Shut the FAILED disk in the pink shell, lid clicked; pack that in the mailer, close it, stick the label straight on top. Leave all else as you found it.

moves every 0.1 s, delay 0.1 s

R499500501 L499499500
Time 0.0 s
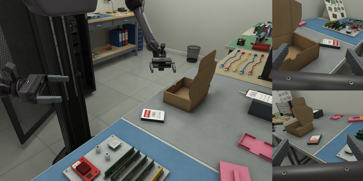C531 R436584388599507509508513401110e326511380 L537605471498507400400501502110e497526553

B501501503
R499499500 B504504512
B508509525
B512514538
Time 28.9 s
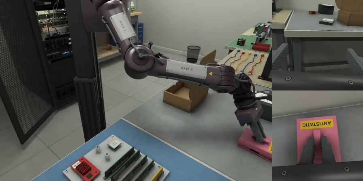C531 R611624363542581459430500428013e500559385 L551627567562507422422501438110e468547604

R499504500
hold
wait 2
R499500500
R499503499
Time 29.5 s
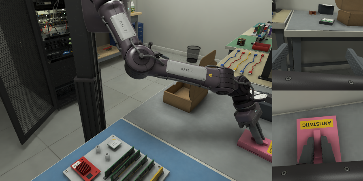C531 R611626363542581459430500428013e501559385 L551627567562507422422501438110e468547604

R499506500
R499507500
R498510500
R498513500
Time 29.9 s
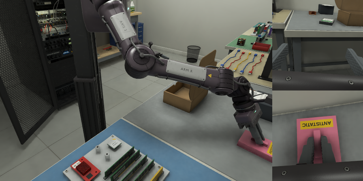C531 R611626363543580459430500428013e501558386 L551626567562507422422501438110e468547604

R498516500
R498518500
R499519500
R498521500
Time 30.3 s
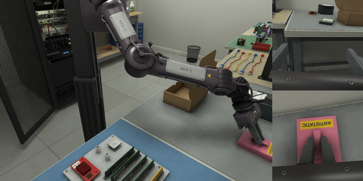C531 R611627363543580458430501429013e502558386 L551626567562507422422501438110e469547604

hold
hold
R500506499
R499506500
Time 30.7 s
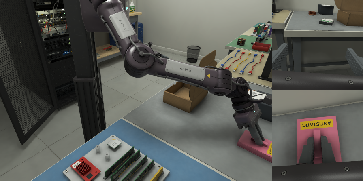C531 R611627363544579458430501429013e501558386 L551627567562507422422501438110e468547604

R497495500501498502500
R492481501501496502500
R484467500501492501500
R475463501500486499500
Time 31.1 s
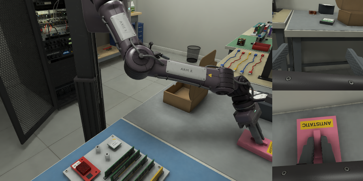C531 R609620363544581462435500424013e496558382 L552627567562507422422501438110e468547604

R465465500500482499500
R458468500500479500500e456487474
R454472501500479500500
R454474502500481500500
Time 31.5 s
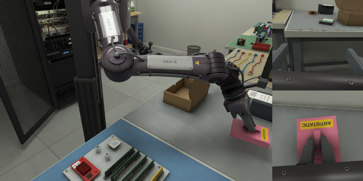C531 R591607364554581476460500409013e476552370 L551626567562507422422501438110e468547604

R458477503500484500500
R462480503500487500500
R463482505500488500500e466471489
R463482508500488500500e464492502
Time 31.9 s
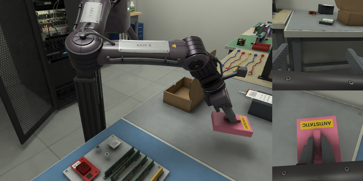C531 R576599365558581487477500403013e459537362 L551626566562507422422501438110e468547604

R462483507500488500500e461509512
R458482507500487500500e459513518
R452482510500487500500e457513523
R449484513499487500500e458513527
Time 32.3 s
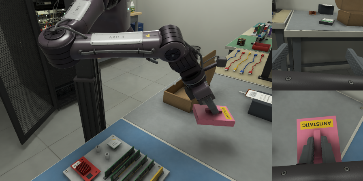C531 R556591369559581500499501400013e441542369 L551626566562507422422501438110e468547604

R450487517499486500500
R452491523500486500500
R456495530500487500500
R463500537500487500500
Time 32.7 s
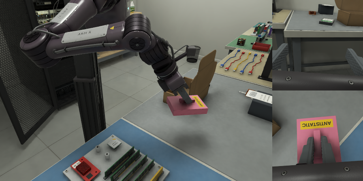C531 R538588377558581509516500401013e424545382 L551626566562507422422501438110e468547604

R471504543500487500500
R482508548500487499500
R492511550501488500500
R502513551501488500500
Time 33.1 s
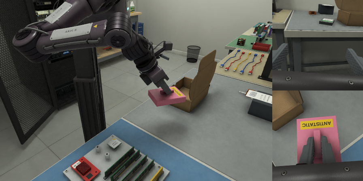C531 R527592399555581521537500407013e417545391 L551626567562507422422501438110e469547604

R510513550500488500500
R515513548500488500500
R519512547500488499500
R522510547501489499500e541517481
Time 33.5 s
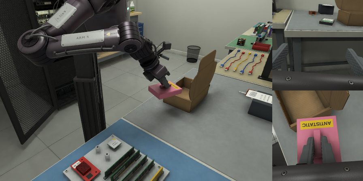C531 R534598421550581531553499415013e427550384 L551626567562507422422501438110e469547604

R524509545501489500500e549521484
R527508544500489500500e555523490
R529507543500489500500e558522495
R528506541500489500500e556522504
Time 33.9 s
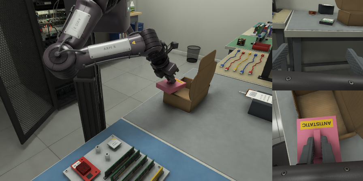C531 R545602438545581538565500424013e451559379 L552626567562507422422501438110e469547604

R528505539501490500500e551523514
R524503533501492499500e542520517
R518502524500494499500e531514515
R509500513500496500500
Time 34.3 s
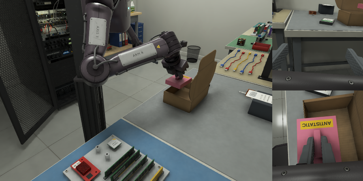C531 R557605455539581544575500434013e469568385 L552627567562507422422501438110e468547604

R502498504
hold
R499499499
hold
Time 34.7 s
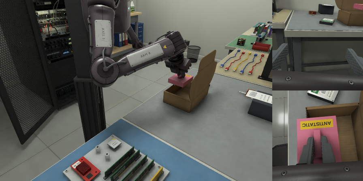C531 R558605457538581544576500435013e471568386 L551627567562507422422501438110e468547604

hold
hold
hold
R502501495501500499500
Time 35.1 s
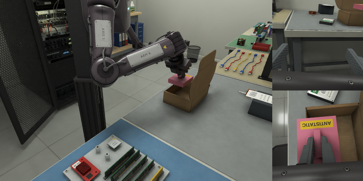C531 R558605457538581544576500435013e472568386 L552627567562507422422501438110e468547604

R506504491502500499500
R508510489502501499500
R509514489502501499500
R508520490501500499500
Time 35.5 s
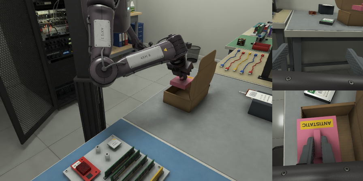C531 R562609453539579546576501435013e470568386 L551627567562507422422501438110e468547604

R505524493
R502526496
R500524498e494505507
R499519499
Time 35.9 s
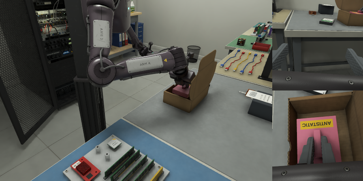C531 R564621451539579547576501435013e468569388 L552627567562507422422501438110e468547604

R499513499
R499509499
R499505500
hold
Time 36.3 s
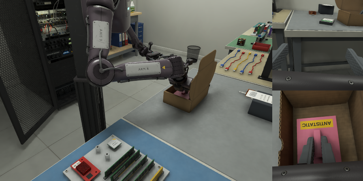C531 R564626451539579547576500435013e467570389 L551627567562507422422501438110e468547604

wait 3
R498500499
R498500498
R498500498501500500500
hold
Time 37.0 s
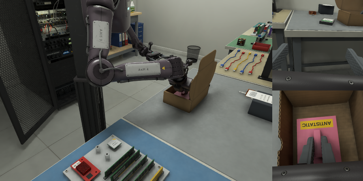C531 R564626451539579547576500435013e467570388 L551627567562507422422501438110e468547604

hold
R499499499500500500500
hold
hold
hold
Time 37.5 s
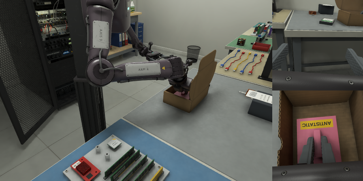C531 R564626451539580546576500435013e467570388 L551627567562507422422501438110e468547604

R499499500501500500515
hold
hold
hold
R499500499
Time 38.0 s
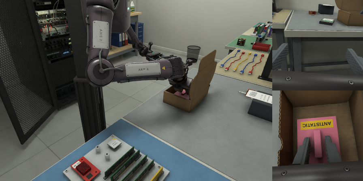C531 R564626451539579547576501435028e467570388 L551627567562507422422501438110e468547604

hold
R499498499 L501497497
R499493499 L504493491
R499486499 L508488485
R499478500 L512484479
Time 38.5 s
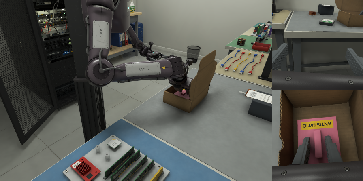C531 R564624451539579547576501435028e467569388 L553625564562507422422501438110e469546605

R499473503 L515481476
R500471511 L516479473
R501472521e515506509 L517478471
R502475531e519510517 L518477471
